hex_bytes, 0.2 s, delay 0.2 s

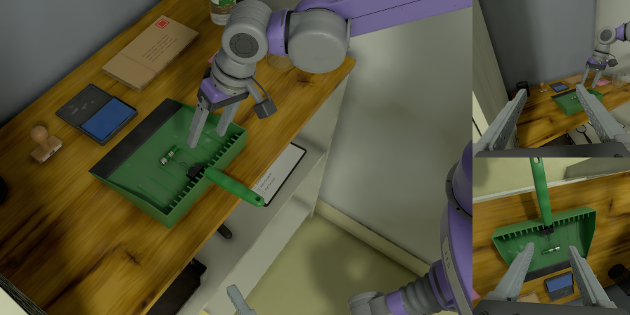R -51 744 565, -29 95 -6, -76 -27 -60, 55. L -40 580 186, -49 7 87, 87 1 49, 80. Camera 1657, 0 82 57, 100 0 0

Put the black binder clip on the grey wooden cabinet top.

80C80B8D48CE7A36E1500800800800800800800000
